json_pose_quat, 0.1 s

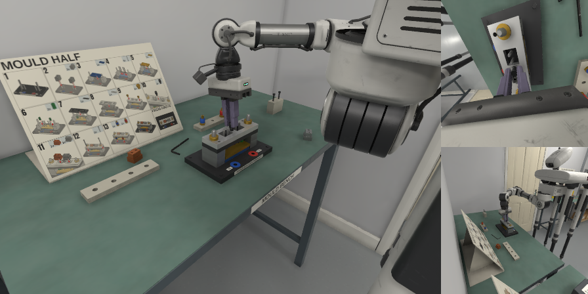R 581 -90 110, -16 0 -99, 99 4 -16, 12. Base. Camera 138 403 418, 60 -62 -51, -70 -71 4
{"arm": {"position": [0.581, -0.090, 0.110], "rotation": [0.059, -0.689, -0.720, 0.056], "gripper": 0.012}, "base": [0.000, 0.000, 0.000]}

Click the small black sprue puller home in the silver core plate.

{"arm": {"position": [0.578, -0.090, 0.108], "rotation": [0.019, -0.691, -0.722, 0.017], "gripper": 0.000}}
